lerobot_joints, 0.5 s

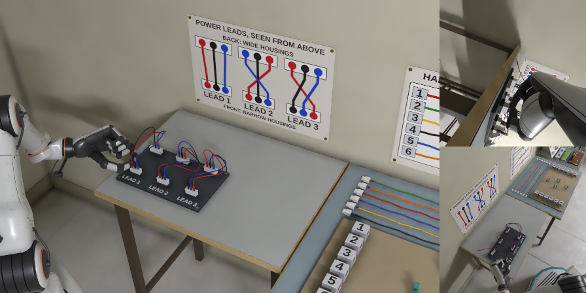R joints -61 35 109 -112 96 38, 525 275 830, 38 -88 -30, 92 38 5, 0, tips 23 56 154, 27 75 157, 9 64 89, -14 61 79, -31 59 72. Torso joints 380. Base. Camera -66 -1007 2030, 45 62 -64, 78 -62 -6
{"j1.pos": -60.8, "j2.pos": 35.3, "j3.pos": 109.3, "j4.pos": -112.4, "j5.pos": 96.2, "j6.pos": 38.0, "grip.pos": 0, "thumb_x.pos": 22.9, "thumb_y.pos": 55.8, "thumb_z.pos": 154.3, "index_x.pos": 27.1, "index_y.pos": 74.7, "index_z.pos": 157.0, "middle_x.pos": 9.4, "middle_y.pos": 63.9, "middle_z.pos": 89.0, "ring_x.pos": -14.0, "ring_y.pos": 61.3, "ring_z.pos": 79.3, "little_x.pos": -31.0, "little_y.pos": 59.5, "little_z.pos": 72.3, "t1.pos": 379.7, "forward.pos": 0.0, "left.pos": 0.0, "turn_left.pos": 0.0}

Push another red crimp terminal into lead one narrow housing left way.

{"j1.pos": -61.0, "j2.pos": 35.9, "j3.pos": 109.3, "j4.pos": -112.4, "j5.pos": 96.2, "j6.pos": 38.5, "grip.pos": 0, "thumb_x.pos": 29.8, "thumb_y.pos": 78.0, "thumb_z.pos": 140.2, "index_x.pos": 30.5, "index_y.pos": 54.5, "index_z.pos": 143.6, "middle_x.pos": 9.4, "middle_y.pos": 64.0, "middle_z.pos": 89.0, "ring_x.pos": -14.2, "ring_y.pos": 61.7, "ring_z.pos": 78.7, "little_x.pos": -30.4, "little_y.pos": 59.5, "little_z.pos": 72.4, "t1.pos": 379.2, "forward.pos": 0.0, "left.pos": 0.0, "turn_left.pos": 0.0}
